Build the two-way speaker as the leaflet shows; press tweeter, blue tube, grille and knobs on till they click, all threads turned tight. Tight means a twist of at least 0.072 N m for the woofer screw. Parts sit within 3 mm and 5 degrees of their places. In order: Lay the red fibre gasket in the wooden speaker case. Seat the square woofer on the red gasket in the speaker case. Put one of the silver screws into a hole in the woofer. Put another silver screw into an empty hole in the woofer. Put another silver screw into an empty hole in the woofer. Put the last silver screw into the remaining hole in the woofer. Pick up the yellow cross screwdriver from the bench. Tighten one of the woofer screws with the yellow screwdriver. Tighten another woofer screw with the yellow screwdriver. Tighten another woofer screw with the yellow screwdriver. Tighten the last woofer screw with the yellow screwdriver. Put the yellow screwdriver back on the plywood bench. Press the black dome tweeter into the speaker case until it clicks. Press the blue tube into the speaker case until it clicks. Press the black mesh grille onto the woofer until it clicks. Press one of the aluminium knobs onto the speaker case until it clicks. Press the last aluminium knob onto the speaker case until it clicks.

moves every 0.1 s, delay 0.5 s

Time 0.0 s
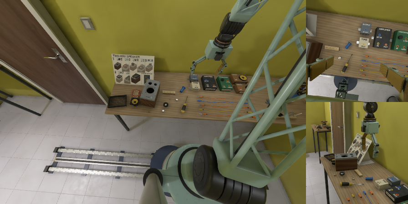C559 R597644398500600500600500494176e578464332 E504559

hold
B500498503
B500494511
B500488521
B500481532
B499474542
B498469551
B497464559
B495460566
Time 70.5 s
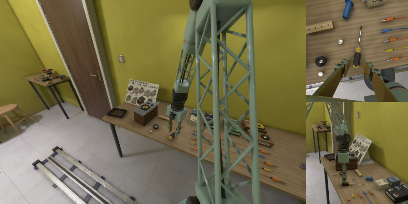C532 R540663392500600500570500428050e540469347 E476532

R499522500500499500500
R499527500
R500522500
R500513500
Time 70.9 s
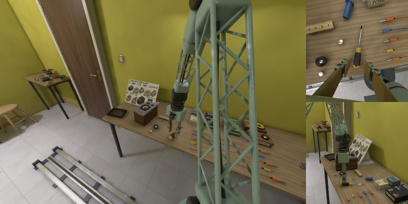C532 R540663392500600500570500428050e540469347 E476532

hold
hold
hold
hold
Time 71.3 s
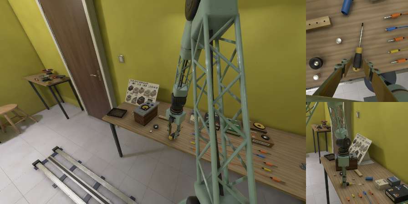C532 R539672392500600500570500429050e540474354 E476532

R501500500500500500479
hold
R500500500
hold
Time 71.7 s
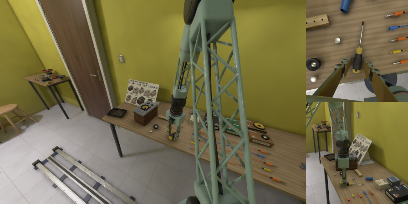C532 R539674392500600500570500429050e540476357 E476532

hold
hold
R500500500500500500495
hold
hold
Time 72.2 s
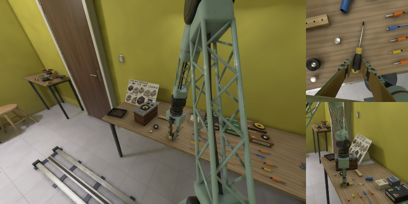C532 R539674392500600500570500429032e540476357 E476532

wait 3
R500490500
R500479500499501501500
R501472498495507504500
R501471498490513508500
R500467498486516514500
R499464498484517520500
R498463498484516525500
R497464498485513529500
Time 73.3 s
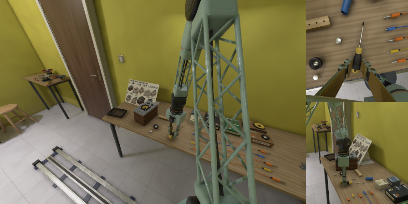C532 R539669392499600500570500429032e540473353 E476532

R498466498486510531500
R499469498487508533500
R500473498488506534500
R500480498490505534500
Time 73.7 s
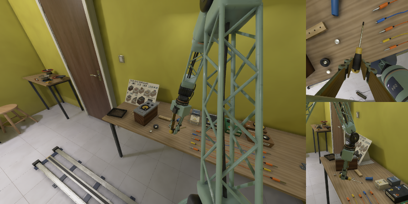C532 R540655391480597484552497415032e551470348 E476532

R500488499490505533500
R501496499490505530500
R502502499491504527500
R503506499492505525500
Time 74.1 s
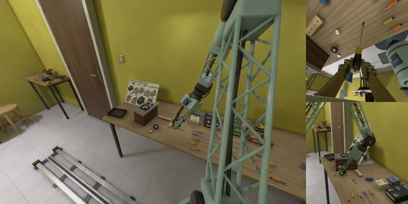C532 R539640390440575472539498408032e571476353 E476532

R503509500492505524500
R502512500493504519500
R501514500496502510500
R500512499
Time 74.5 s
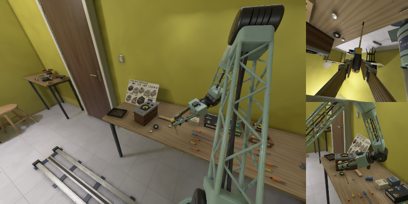C532 R539633389412537470533501406032e591496367 E476532

R500508499
R500504499
R500504500
R500504500501500496500
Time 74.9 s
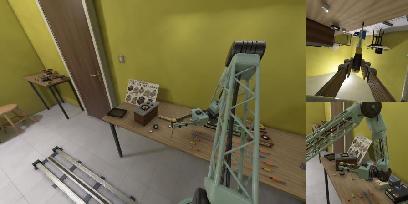C532 R540637389404502474526500404032e606521382 E476532

R501504501502500489500
R503504501504500484500
R504504501506500482500
R504504502506500483500
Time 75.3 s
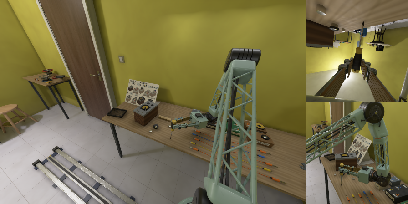C532 R540640389403499474526500403032e608527384 E476532

R503504502505500485500
R502503502505500485500
R501503502506500484500
R500503501506500483500
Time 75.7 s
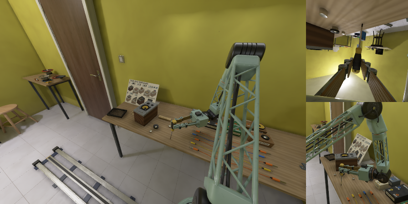C532 R540639389404510474526499403033e605518380 E476532

R499503501506500483500
R499503501506500483500
R498503500506500483500
R498503500506500483500
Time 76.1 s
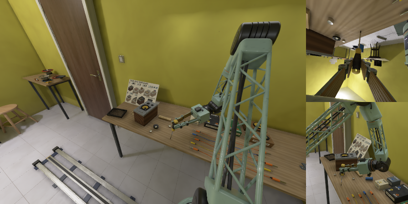C532 R542639389409534475526499403033e598501370 E476532

R498502500506500483500
R498502500506500483500
R498502500506500483500
R498502500506500483500
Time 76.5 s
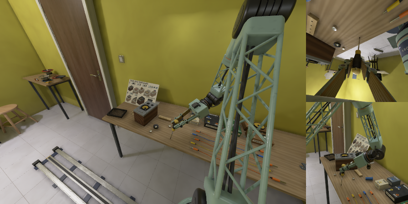C532 R542639389422558478526499403032e586485358 E476532

R498502500506501482500
R498502500506501482500
R497502500506500482500
R497502500506500482500
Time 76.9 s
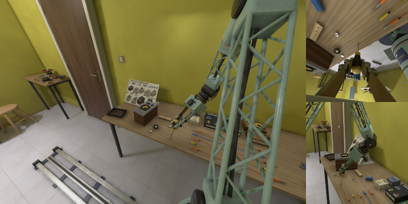C532 R541639389440578483526499404032e572472346 E476532

R497502500506500482500
R498502501506500485500
hold
R500501501502500497490
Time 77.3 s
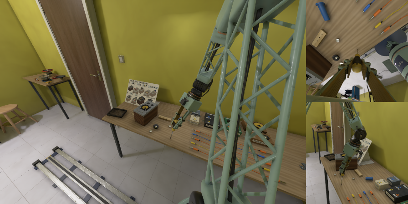C532 R541639389462592489526499403032e558463335 E476532

hold
hold
hold
hold
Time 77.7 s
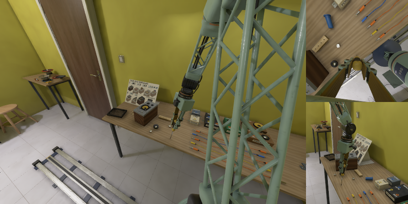C532 R540639388486599495526499403032e547458326 E476532

hold
hold
hold
hold
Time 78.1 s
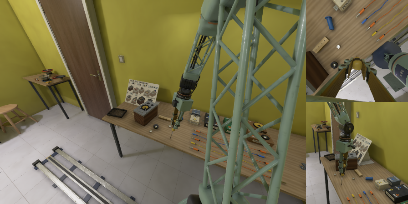C532 R540639388488599497526500403031e546458325 E476532

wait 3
R500489501
R499478501501498500500
R494476504502487500500
R489484511503476501500
R486487513503470501500
